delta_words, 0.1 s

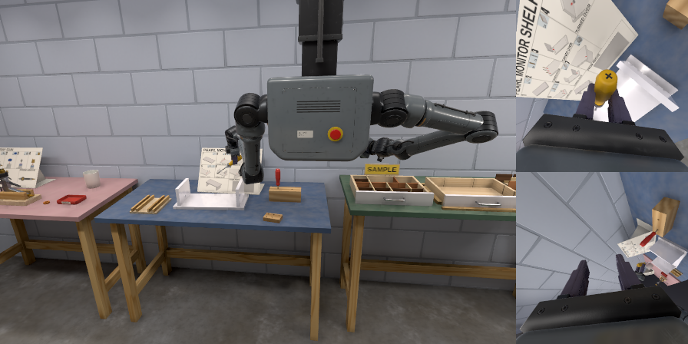R 457 384 1483, -47 18 86, -43 81 -40, 50. L -158 496 1697, -5 87 49, 28 48 -83, 26. Base. Camera 748, -1 32 95, 100 4 0

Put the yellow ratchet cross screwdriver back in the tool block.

R right 0 L right 16 up 3 near 1 tipnear 2 cw 14 tipleft 5 close 26 B500500500
